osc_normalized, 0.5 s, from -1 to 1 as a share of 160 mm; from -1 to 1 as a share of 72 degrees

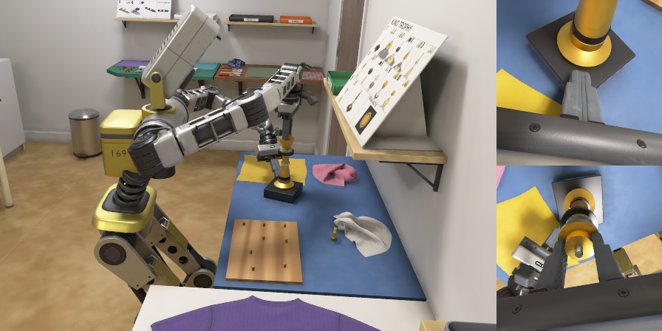R 444 128 232, -1 1 -100, -33 -95 -1, 30. L 427 186 51, 23 -74 -63, -96 -30 -1, 0. Base. Camera 284 -1310 751, 2 91 -41, 100 -1 2

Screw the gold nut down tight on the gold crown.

[0.002, -0.003, 0.003, -0.003, -0.002, -0.075, 0.63, 0.000, 0.000, 0.000, 0.000, 0.000, 0.000, 0.92, 0.000, 0.000, 0.000]
